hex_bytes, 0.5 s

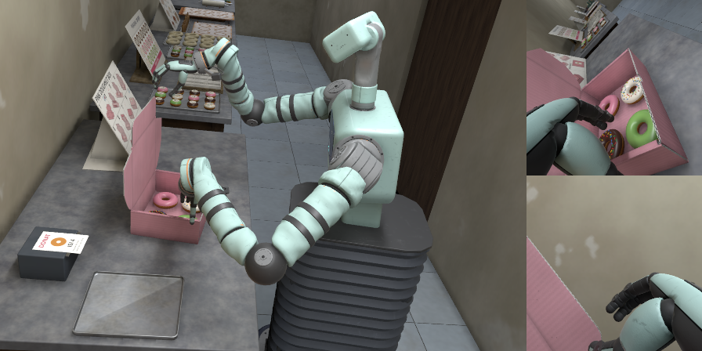R -226 507 1419, -44 89 -9, -88 -45 -15, 35, tips 13 16 104, 18 63 105, 4 63 105. L -109 761 1181, -3 100 3, 29 4 -96, 81, tips 13 12 103, 18 -90 104, 3 -91 104. Base. Camera 1676, 6 47 88, 99 -13 0

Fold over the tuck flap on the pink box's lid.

A9EA0C8CE741656A9691B8008008008008008008008008007B39C88298638348880008008008008007F87F4800800800800800800
